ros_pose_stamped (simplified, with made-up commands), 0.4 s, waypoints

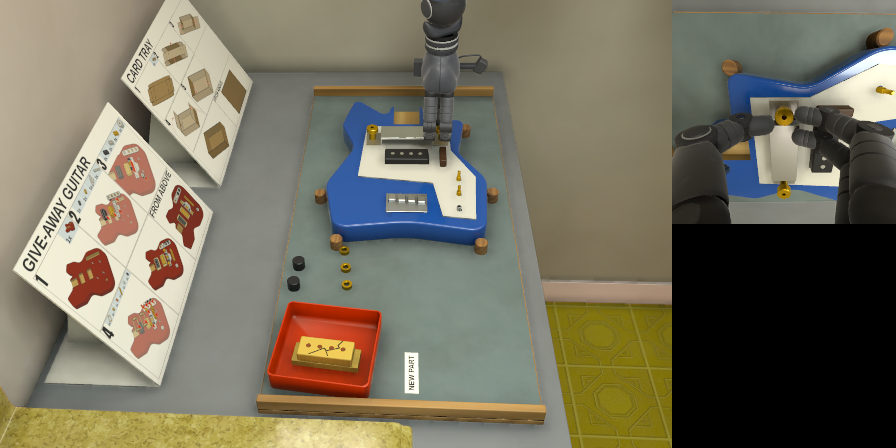R 757 -413 80, -1 1 -100, -23 97 1, 21, tips 0 -23 159, 15 21 160, -15 21 160. Base. Camera 490 762 911, 29 -68 -67, -93 -35 -5
pose: {position: {x: 0.7574, y: -0.4130, z: 0.0798}, orientation: {x: 0.114, y: -0.993, z: -0.004, w: 0.006}}
gripper: {position: 0.0214}
thumb: {thumb_x: 0.0000, thumb_y: -0.0230, thumb_z: 0.1588}
index: {index_x: 0.0152, index_y: 0.0212, index_z: 0.1601}
middle: {middle_x: -0.0152, middle_y: 0.0206, middle_z: 0.1601}
base: {forward: 0.0000, left: 0.0000, turn_left: 0.000}

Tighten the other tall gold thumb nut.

pose: {position: {x: 0.7535, y: -0.4082, z: 0.0802}, orientation: {x: 0.491, y: -0.871, z: -0.002, w: 0.003}}
gripper: {position: 0.0211}
thumb: {thumb_x: 0.0000, thumb_y: -0.0234, thumb_z: 0.1586}
index: {index_x: 0.0152, index_y: 0.0211, index_z: 0.1602}
middle: {middle_x: -0.0152, middle_y: 0.0203, middle_z: 0.1594}
